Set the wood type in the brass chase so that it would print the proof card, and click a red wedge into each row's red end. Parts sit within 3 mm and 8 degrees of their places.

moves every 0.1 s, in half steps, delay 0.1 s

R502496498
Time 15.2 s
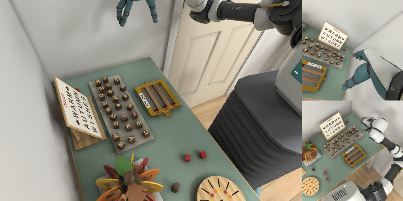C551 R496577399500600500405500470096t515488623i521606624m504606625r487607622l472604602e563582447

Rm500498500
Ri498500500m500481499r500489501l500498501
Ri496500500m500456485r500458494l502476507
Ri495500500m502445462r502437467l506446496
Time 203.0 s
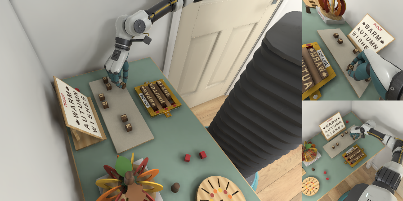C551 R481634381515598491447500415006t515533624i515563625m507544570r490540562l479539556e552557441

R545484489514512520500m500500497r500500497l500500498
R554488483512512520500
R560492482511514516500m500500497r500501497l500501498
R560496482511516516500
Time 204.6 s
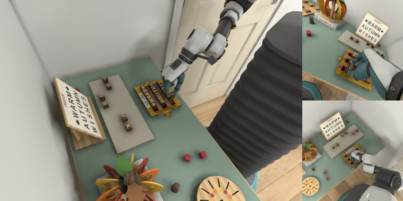C551 R532634370508598484411500454006t515533624i516563625m507545563r490543556l478542551e599571450

hold
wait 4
R499498496
hold
R499500496
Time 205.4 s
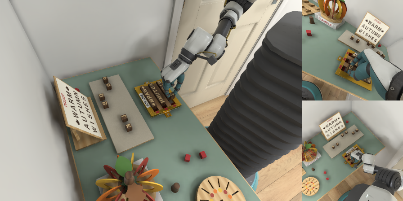C551 R532634370508598484411500454006t515533624i516563625m507545563r490543556l478542551e599571450

hold
hold
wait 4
R502500498499502504500
R504504499494502509500
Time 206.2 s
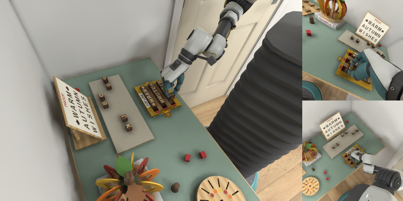C551 R532634370508598484411500454006t515533624i516563625m507545563r490543556l478542551e599572450

R506508499492502510500
R504508499
R502508498
R499510496
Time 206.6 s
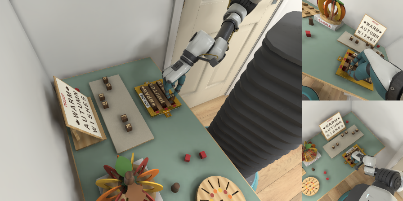C551 R532635370503598480411493455006t515533624i516563625m507545563r490543556l478542551e604572449

R499512496
R500510498
R500508500
R498506502
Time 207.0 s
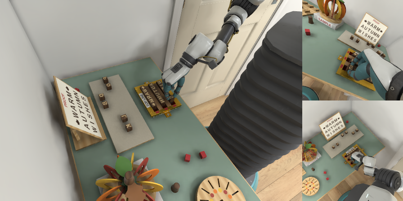C551 R532638370503598480411493455006t515533624i516563625m507545563r490543556l478542551e605574448

R498504500
R500502500
hold
R502500498
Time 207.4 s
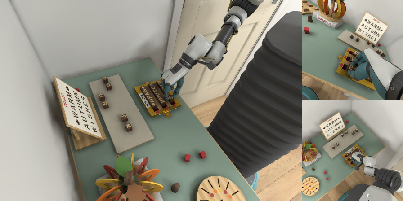C551 R532639370503598480411493455006t515533624i516563625m507545563r490543556l478542551e605574448

hold
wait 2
Rt501506498i501494498
R500500498t501500500i500499500
Rt500498500i500502500
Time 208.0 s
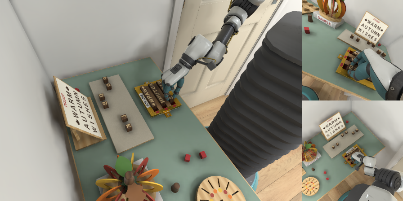C551 R532640370503598480411493455006t515533624i516563625m507545563r490543556l478542551e605574448

Rt500496500i500504500
Rt500494500i500505500m500500502r500499502l500499501
Rt500493500m500499507r500496503l501497503
Ri500501500m500498508r500498506l500499504
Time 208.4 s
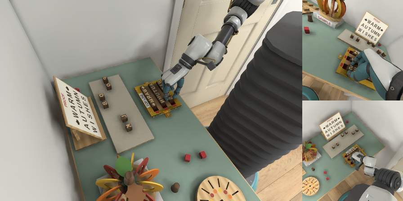C551 R532640370503598480411493455012t515529624i515567626m507545563r490543556l478542551e605574448

R499490496t500496500m500499507r500499504l500499503
R499476496m499500505r500500503l500501504
R503464485502494498500t499500500m499500502r500501504l501499504
R509460465504480489500t500502500m500500502l501499504
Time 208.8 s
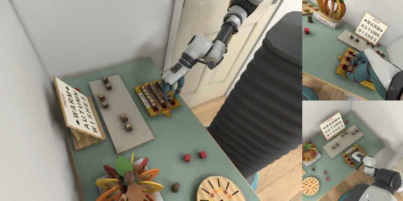C551 R532638370503598480411493455017t515524624i515568626m507543572r490540561l478540555e604573449

R516458438503462487500
R525456415500446490500r500500502
R531464404496436493500
R532480399496434493500r500499501
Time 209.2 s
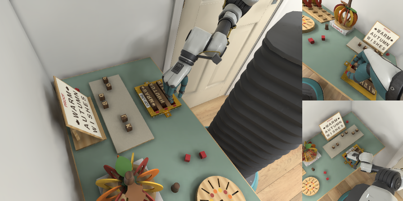C551 R535630359514598484424500435015t515526624i516568626m507543574r490541565l479539559e597575446

R532492397496434493500
R532498395496434493500
R532500397496434493500
R532498397496434493500
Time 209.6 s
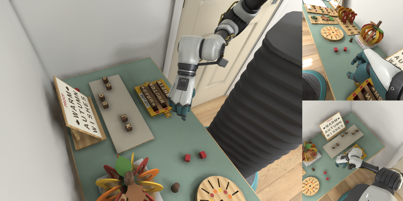C551 R543627339525597491463501407015t515526624i516568626m507543574r490540566l479539559e592587425

R532500397498436492500
R532506399500436492500
R531520412501444494500
R523536434501458496500
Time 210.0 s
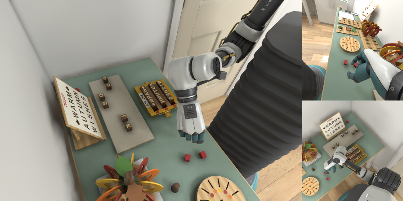C551 R550628319532595503509500400015t515526624i516568626m507543574r490540566l479539559e589593392

R515538462500476498500
R507522486500490498500
R504508499
hold
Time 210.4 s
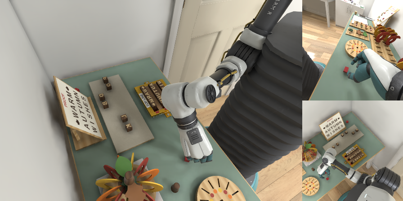C551 R553635309533594510530500405015t515526624i516568626m507543574r490540566l479539559e587591378

hold
hold
hold
hold
hold
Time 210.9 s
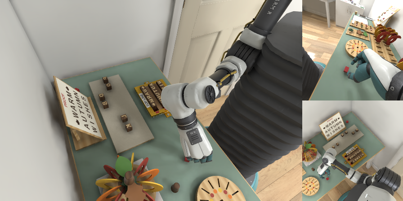C551 R553636310533594510530500405015t515526624i516568626m507543574r490540566l479539559e587591378

R502496502
hold
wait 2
R508500500
R513504503500500502500
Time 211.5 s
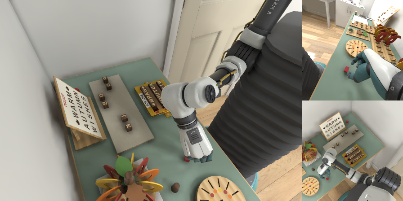C551 R553636310533594510530500405015t515526624i516568626m507543574r490540566l479539559e587591378

R515510503
R513514503
R509518502
R504520501
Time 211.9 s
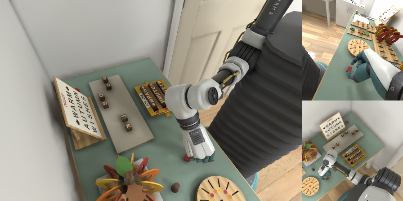C551 R555638311532594510530500405015t515526624i516568626m507543574r490540566l479539559e590592379

R502516500
R502510500
hold
R502500500
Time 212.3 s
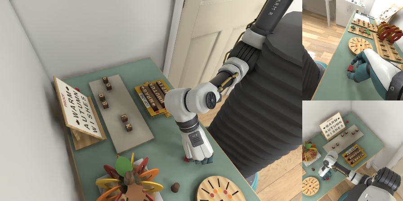C551 R556642311532594510530500405015t515526624i516568626m507543574r490540566l479539559e590592379

hold
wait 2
Rt500505500i500495500
hold
R502500498i500494500
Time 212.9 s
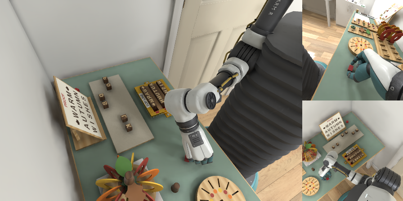C551 R556642311532594510530500405012t515528624i516566626m507543574r490540566l479539559e590592379

Rt500504500i500494500
R502498500t500501500i500494500
Rt500503499i500496499
Rt500508498i501492497m500500498r500500498l500501498
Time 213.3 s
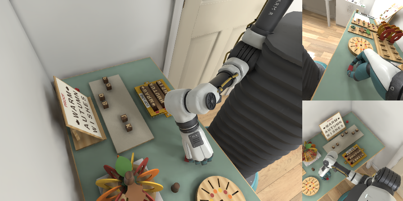C551 R556642311532594510530500405008t515530625i515562626m507543574r490540566l479539559e590592378

Rt501513496i502489496m500500497r500500497l501500497
R500496500m500500497l501501497
R502484500t501514496i502488496m500500497r500500497l501501497
R502472498m500500497r500500497
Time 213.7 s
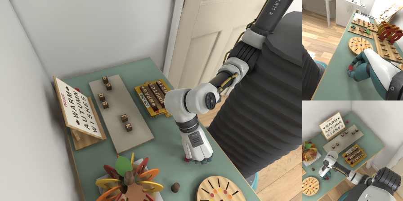C551 R556642311532594510530500405006t515531624i516561626m507543571r490540563l479539556e590592379

R502462498m500500497l500500498
R500456502500504500500m500500497r500500497l500500498
R494456520500516500500
R484458542500530500500m500500497r500501497l500501498
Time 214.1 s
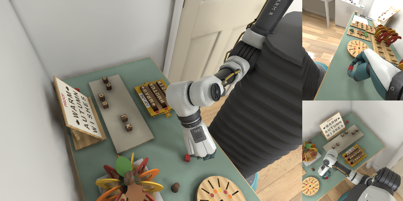C551 R555634311532594509527500404006t515531624i516561626m507544567r490540560l479540554e591592379

R475458568500546500500
R468458584500556500500
R468470592500562500500m500501498r499501498l500501499
R470488590500564500500
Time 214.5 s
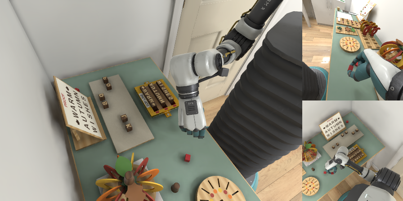C551 R549626326533594498493500400006t515531624i516561626m507544565r490541557l479541552e590593401

R469498588500564500500
R467500588500564500500m500501499r500502499
R467498586500564500500
R467500586500564500500
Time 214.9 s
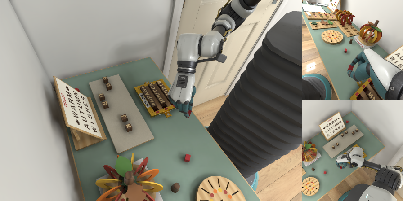C551 R542625344529594483449500414007t515531624i516561626m507545563r490543556l478542551e589583433

R467506586500564500500
R470514582500560500500
R476532564500548502500
R485548544502534502500
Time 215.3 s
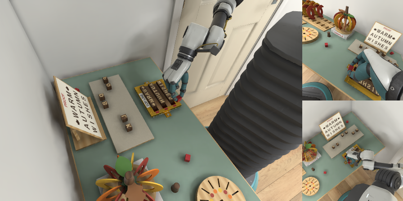C551 R535627362520594472417500444007t515531624i516561626m507545563r490543556l478542551e590567453

R492540520502518500500
R495520505
hold
hold
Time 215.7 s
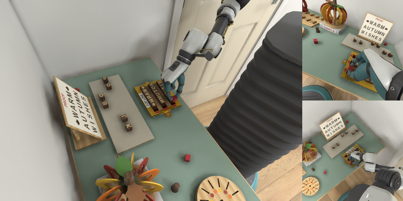C551 R533634366516594470412501453007t515531624i516561626m507545563r490543556l478542551e596569453

hold
R502498498
hold
hold
R501500496
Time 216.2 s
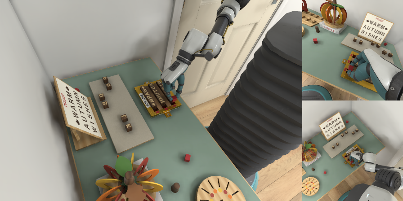C551 R534634366516594470412501453007t515531624i516561626m507545563r490543556l478542551e596569453

hold
R499498496
hold
hold
hold
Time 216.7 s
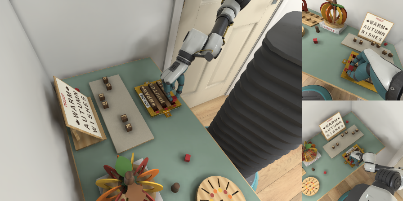C551 R533634366516594470412501453007t515531624i516561626m507545563r490543556l478542551e596569452

Rt503513496
hold
hold
R502500498500502502500
R502502498500504502500t501512497
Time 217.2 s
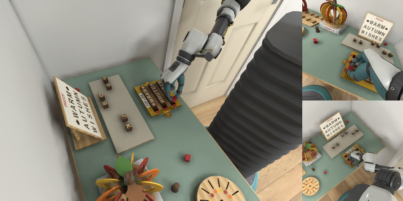C551 R533634366516594470412501453007t516531624i516561626m507545563r490543556l478542551e596569452

R500506498500504500500
R500508498
R500510498t500513496
R502510498
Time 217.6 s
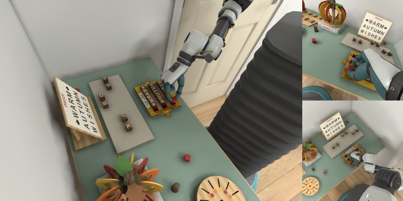C551 R533635366515594470411500455007t516531624i516561625m507545563r490543556l478542551e598571451

R502510498
R499510496
R499510496
R500510498
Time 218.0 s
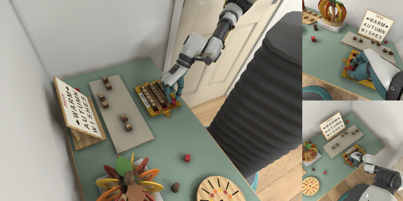C551 R534638366515594470411500455007t515531624i516561626m507545563r490543556l478542551e600572449

R500506498
R500502498
hold
hold
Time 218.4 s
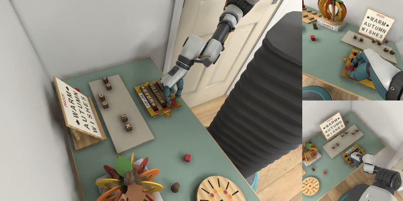C551 R533640366515594470411500455007t515531624i516561626m507545563r490543556l478542551e600573448

hold
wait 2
R498498498
hold
hold
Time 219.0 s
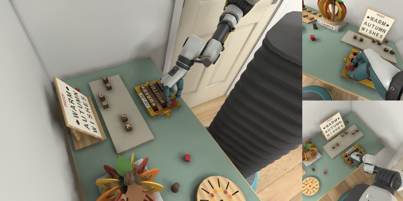C551 R533640366515594470411500455007t515531624i516561626m507545563r490543556l478542551e600573449

hold
Rt500507498i501493498
R499500496t500501500i500499500
Rt500498500i500502500
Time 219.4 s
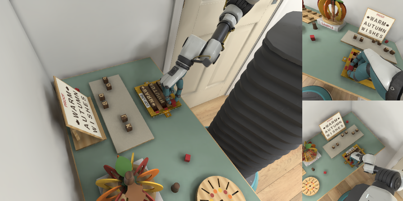C551 R533640366515594470411500455008t515530624i516561626m507545563r490543556l478542551e600573449

Rt500497500i500504500
Rt500495500i500506500m500500502r500499502l500499501
Rt500495500m500498504r500498504l501498503
Rm499498508r500496505l501497504
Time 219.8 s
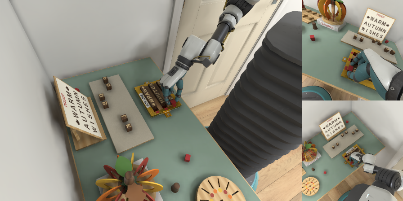C551 R533640366515594470411500455014t515527624i516566626m507545564r490543557l478541552e600573448

Rt499497500m499498508r500499506l501499505
Ri499501500m500500506r500500504
R502500498m500500502r500501503l500500503
Rm500501502r500500502
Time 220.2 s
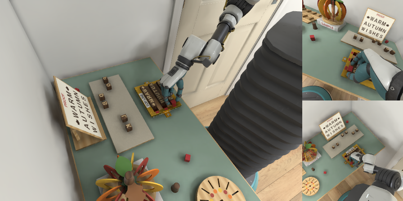C551 R533640366515594470411500455016t515524624i515568626m506543572r490541563l479539558e600573448

R502500500r500500502l500500502
Ri500500499
Rm500500501r500500501
Rr500499501
R502492498t500502500i500498500
R501478496t500507499i501493499m500500498r500500499l501500499
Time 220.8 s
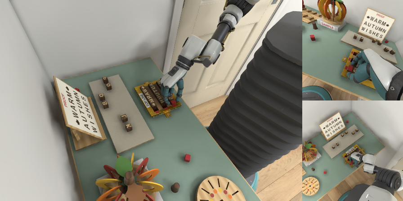C551 R533640366515594470411500455016t515524624i515568625m506543574r490541566l478539559e600573448

R498464480502494502500t501512498i502489498m500500497r500500497l501500497
R496458452505480503500t501511497i501490497m500500497
R495452415507462507500t500496501i499506501m500500502r500500501l500500501
R492442383510448508500m500500502
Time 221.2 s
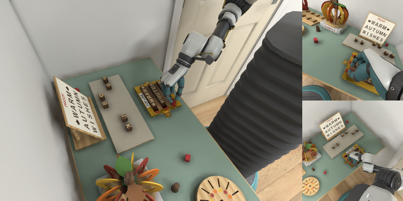C551 R533634362516595472413500450002t516534622i517558623m506543571r490540563l479539557e598573448

R493448367512440510500m500500502r500500502
R495470364513438512500m500500501r500500501
R496490382508444511500
R498494413506458509500
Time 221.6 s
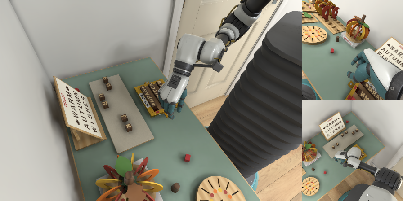C551 R532626337517598487440500420014t515527624i515567625m507543574r490540566l479539559e593589419

R500498449503474505500
R500502480
hold
hold
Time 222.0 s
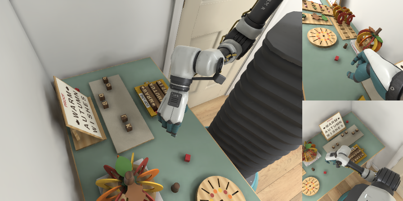C551 R531626324516599493459500409014t515526624i515567625m507543574r490540566l479539559e591593402

R502498500
hold
hold
B500500501
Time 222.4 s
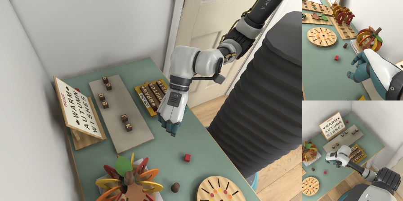C551 R531626325516599493458500409014t515526624i515567625m507543574r490540566l479539559e591593402

B500500511
B499501529
B497502544
B497502550
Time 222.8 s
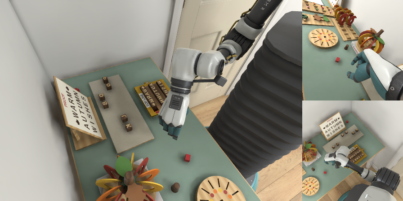C551 R533626321516598493462500408014t515526624i515567625m507543574r490540566l479539559e590593400

B498501545
B498500530
B499500512
hold
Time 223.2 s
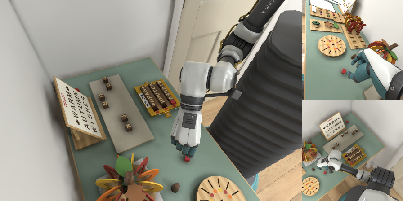C551 R541626308517599496474500403014t515526624i515567625m507543574r490540566l479539559e587593394

hold
hold
R502520500
R502540500
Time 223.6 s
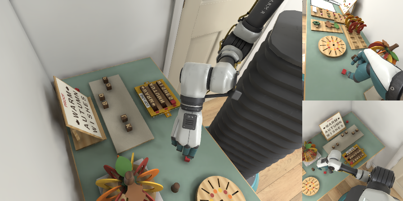C551 R541626308517599496474500403014t515526624i515567625m507543574r490540566l479539559e587593394

R502542500
R502530500
R504518499
R504510499
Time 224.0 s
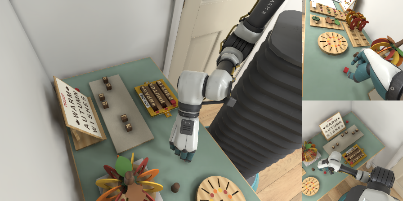C551 R541634308517598496474500403014t515526624i515567625m507543574r490540566l479539559e588593394

hold
hold
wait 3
R500496500
hold
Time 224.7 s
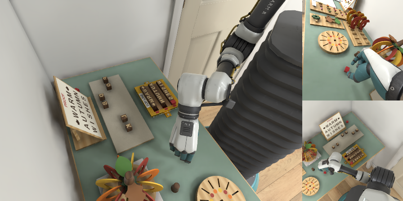C551 R541636308517598496474500403014t515526624i515567625m507543574r490540566l479539559e589593394

hold
hold
R505508497500498500500
R509518496
R507522496
